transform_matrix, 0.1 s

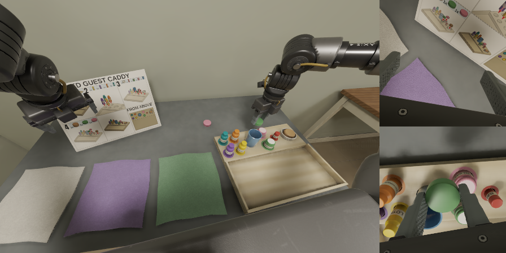R 470 -405 128, 1 0 -100, 18 -98 0, 43. L 482 285 264, 40 28 -87, 57 -82 0, 110. Base. Head -11 49. Camera 127 -16 555, 65 -13 -75, -20 -98 0
right matrix: 0.984 0.179 0.010 0.470 0.179 -0.984 0.001 -0.405 0.010 0.001 -1.000 0.128; gripper: 0.043
left matrix: 0.717 0.573 0.398 0.482 0.500 -0.820 0.279 0.285 0.486 -0.001 -0.874 0.264; gripper: 0.110
base: 0.000 0.000 0.000
head: -0.200 0.850

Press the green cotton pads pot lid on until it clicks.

right matrix: 0.975 0.222 0.000 0.429 0.222 -0.975 0.003 -0.426 0.001 -0.002 -1.000 0.126; gripper: 0.033
left matrix: 0.716 0.573 0.398 0.482 0.500 -0.820 0.280 0.285 0.487 -0.001 -0.873 0.264
